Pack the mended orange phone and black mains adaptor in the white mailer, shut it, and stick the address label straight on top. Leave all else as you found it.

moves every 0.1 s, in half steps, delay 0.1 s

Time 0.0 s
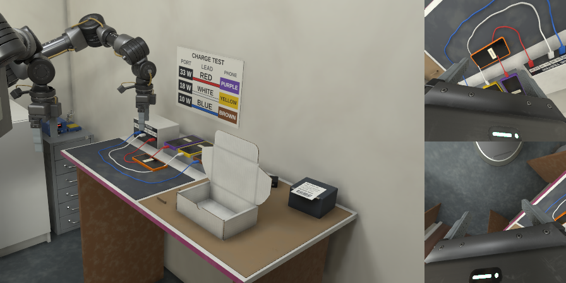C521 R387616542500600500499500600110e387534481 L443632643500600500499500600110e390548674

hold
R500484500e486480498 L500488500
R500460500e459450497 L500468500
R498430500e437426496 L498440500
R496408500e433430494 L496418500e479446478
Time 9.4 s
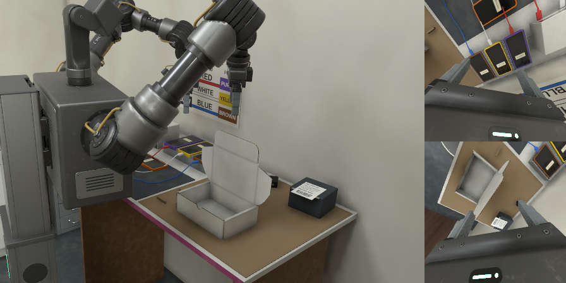C521 R525585560500599513505487599093e515516488 L480619649500600500502500600105e419534659

R548508542510538503497 L452560486498536500496
R543522539511538505500 L452560484498536500500
R538534533509536507497 L452560484500536500497e478548535
R534548530509536509500 L452560484500536500500e478550535
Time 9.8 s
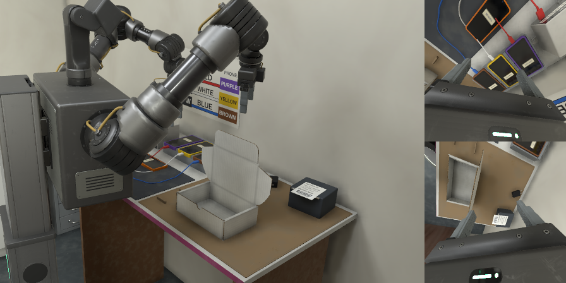C521 R535588569502598519533482593087e520522494 L470632646500600500528500596099e414542666

R530556529511536509497 L452562486500536500500
R525562525511536511500 L452562486500536500500
R527564523509536511497 L450560484500536502497
R527564523509536511500 L450560484500536502500e487552524
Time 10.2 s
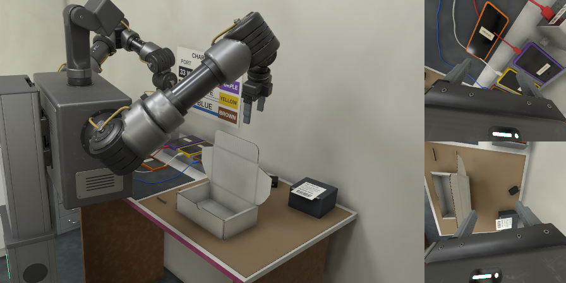C521 R541600574500597525557479579081e529533495 L460645643500600500552500585096e411551671

R528564527511536511497 L452562486500536500500e485558526
R528564527511536511500 L458562489500530500500
R528564527509536511497 L468558490500524500500
R529564525509536511500 L481554492500514500500
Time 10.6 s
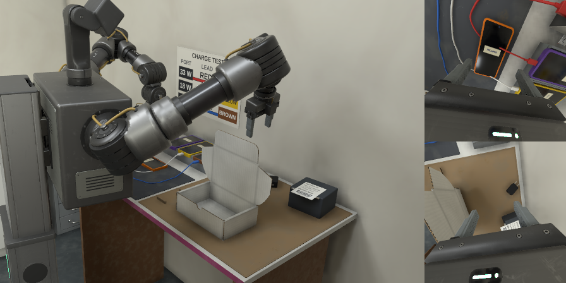C521 R547614580500595532577480560075e536545496 L450658640500600500571500570096e409562675

R529564525511536511497 L492546497500506500500
R529564525511538511500 L498528500e501530508
R527562525509536511497 L500510500e499516504
R527562525509536511500
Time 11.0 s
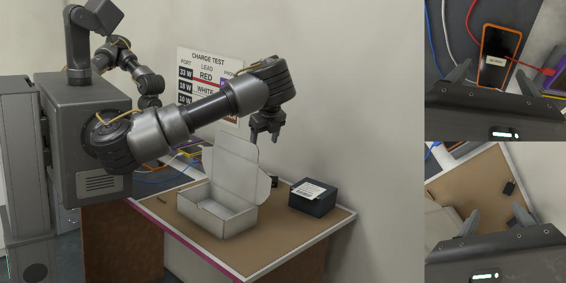C521 R553627585501592538592484536069e540557498 L449666639500600500574500567096e410568676

R527564525511536511496
R529564525511536511500
R531564524509536511497
R529564525509536511500
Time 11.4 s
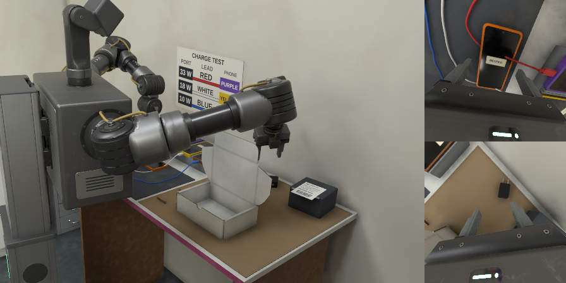C521 R559641591504590544599490509062e543569501 L449666639500600500574500567096e410568676

R527562525509536511500
R525562525509532509500
R523560525509526507500
R517556524505516505500
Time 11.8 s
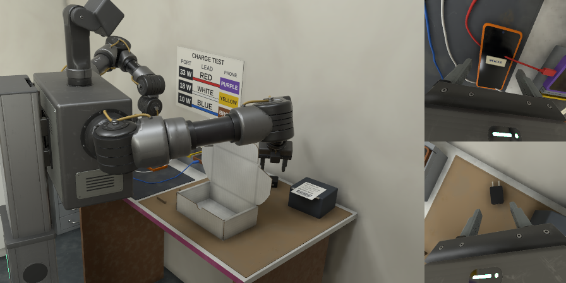C521 R565654596509587548599498485062e544581505 L449666639500600500574500567096e410568676

R509546523502506502497
R502526516502502500497
R499508506500500498497
hold
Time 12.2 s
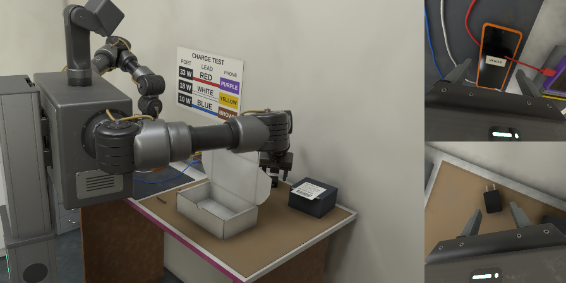C521 R567662600510587549598500480059e542586508 L449666639500600500574500567096e410568676

R500498498500500500500
hold
hold
hold
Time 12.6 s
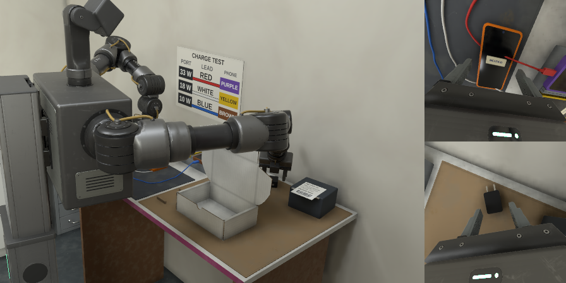C521 R567662600510587549598500480059e542586508 L449666639500600500574500567096e410568676

R501514510 L500510500
R503530522 L500520500
R501536528 L500526502
R501530526 L498522502
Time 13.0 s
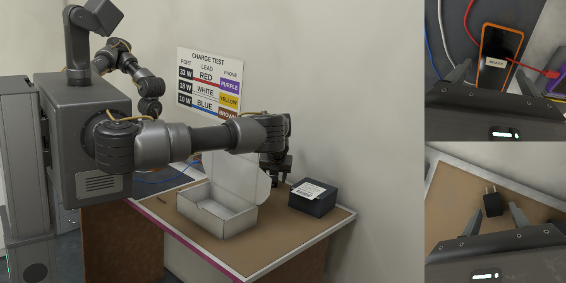C521 R567667604510587549598500480059e540589513 L449670640500600500574500567096e411571677

R500520514 L498514500
R500506502502502498500
hold
R500500500500500500460 L500500498500500500460
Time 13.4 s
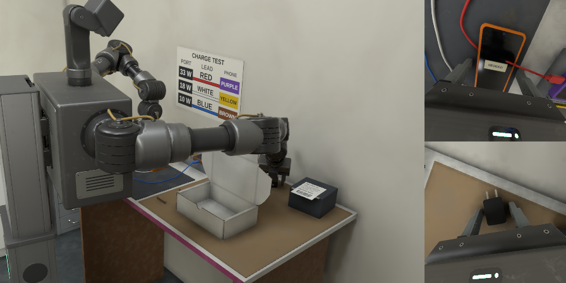C521 R567669605511586549598500479059e539591515 L449671640500600500574500567096e411572677

R500500502500500500460 L500500500500500500460
R500500500500500500460 L500500500500500500460
R500498498500500500460 L500500500500500500460
R500500498500500500462 L500500500500500500460
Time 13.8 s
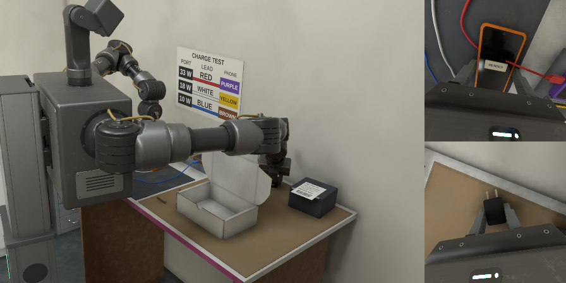C521 R567669605511586549598500479037e539591515 L448671639500600500574500567073e411572677

R500500500 L500500500500500500490
L500500500500500500490
L500500500500500500490
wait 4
R499478492 L500476500
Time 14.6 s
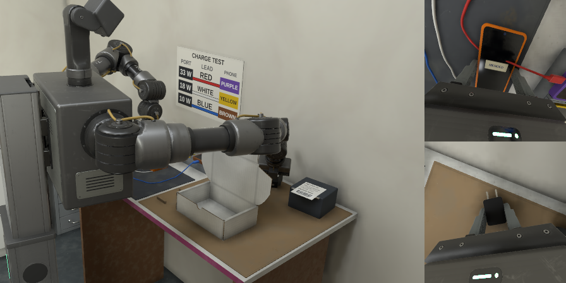C521 R567669605511586549598500479037e539591515 L449671640500600500574500567073e411572677

R498454482 L502452498
R500434468500498500500 L504436487
R502430455500494500500 L507434473e510448485
R519428441498490500500 L519446445e547448474
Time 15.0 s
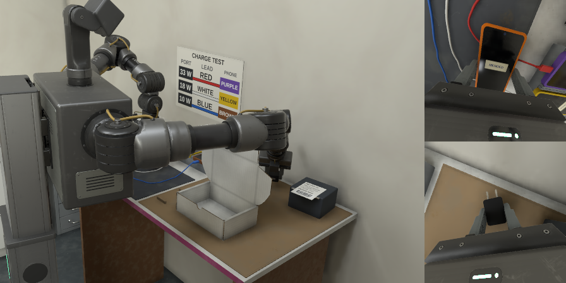C521 R567657600510586549598499481037e543583507 L449659637500600500574500567073e411564675

R529436428498484500500 L528466420e582460464
R538438421496482502500 L536478405e601464453
R538442419496482502500 L538482401e606466442
R536440419496480500500 L535480397e606468432
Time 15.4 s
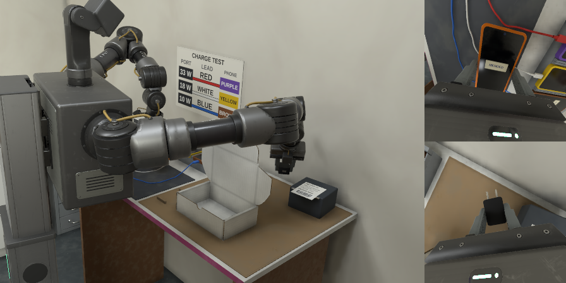C521 R574645584504587548600500492037e546574494 L456654619500600500574500567073e430555665

R530440418498480500500 L535480397e600470427
R520444417498482500500 L536484401e591474420
R512448416498482500500 L540486402e584476415
R497452414498480500500 L544486404e576482414
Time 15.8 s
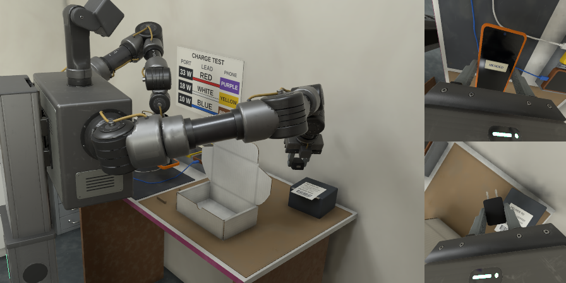C521 R579633567498588547600499506037e546565481 L464651598500600500574500567073e451550648

R485454411498480500500 L551488405e568488415
R470460407498480500500 L557492408e562494416
R462462408498482500500 L560496414e554500419
R456464407500482502500 L566498417e550506419
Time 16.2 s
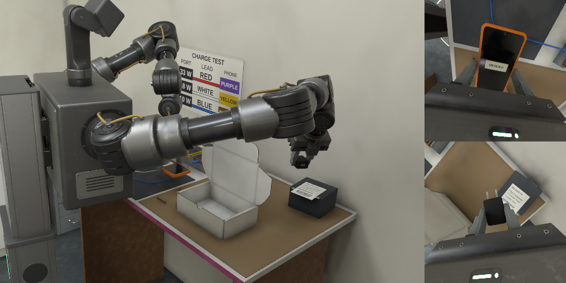C521 R573623545491588546598499522037e545559463 L478649576499600500574500567073e464548630

R454464407500480502500 L570500417e546510420
R456466407498480502500 L570500419e540508420
R454466405498480502500 L570502419e536510417
R452466405498480502500 L570500419e532512415
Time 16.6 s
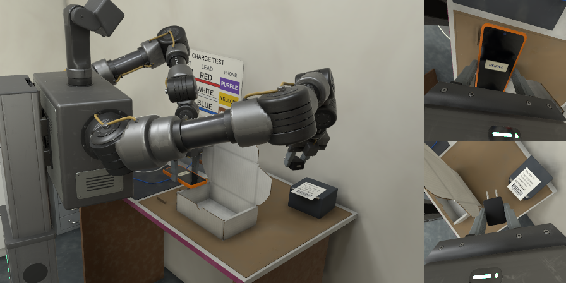C521 R565617528485588544594500533037e540556445 L491649561499600500574501567073e473550613

R452470407500480502500 L570500419e528514414
R450482409500480500500 L571500421e521512413
R447498412500480502500e465506428 L567502425e517512413
R441514417500480502500 L557500438
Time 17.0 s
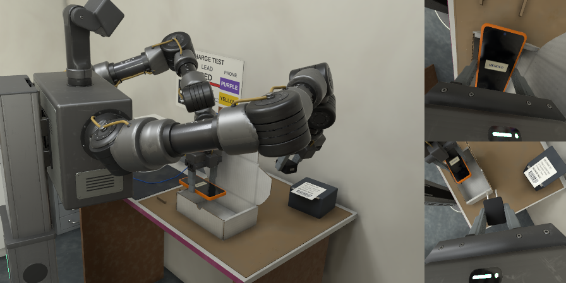C521 R554613509478588542589500546037e532556428 L505650544499600500574501567073e479554594

R440526423500482502500 L541498459
R449542434500482502500 L522498479
R463554446500480502500
R484566466500480502500 L500500502
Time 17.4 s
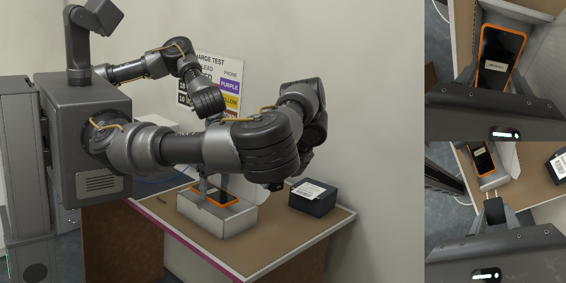C521 R544621494472587540581500558037e527563416 L511650538500600500574500567073e479555586

R502572482502482502500
R513566494502486502500
R516550502500490500500
R510526503
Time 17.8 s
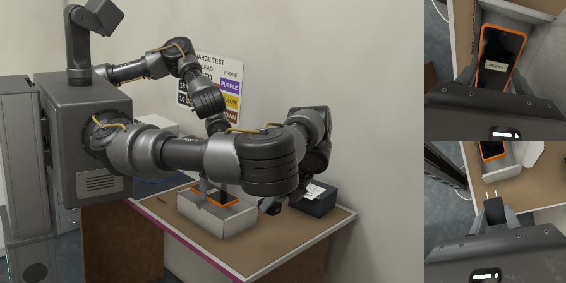C521 R546634492466586537574501567037e529568418 L511650539500600500574500567073e480555586

R502508502
hold
hold
L500498500
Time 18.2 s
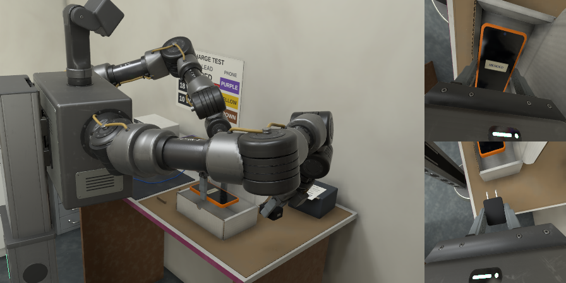C521 R546636492466587537574500567037e530568418 L511650539500600500574500567073e480555586

L502508502
L502524504
L502540504
L503548506500500498500
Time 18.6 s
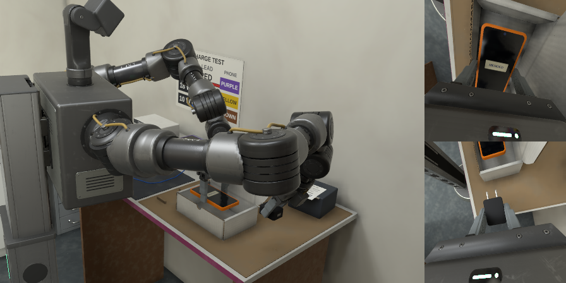C521 R546636492466587537574500567037e530568418 L512655539500600500574500567073e481558586

L502552504
L502550504e511544507
L503548506e511548507
L503542506e509546509
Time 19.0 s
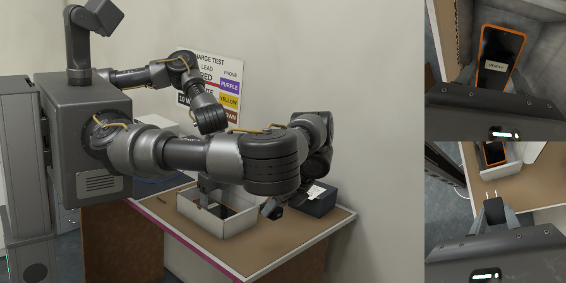C521 R546636492466587537574500567037e530569418 L512666540500600500574500567073e483568587

L502532504500500500512e507536505
L500516502
hold
hold
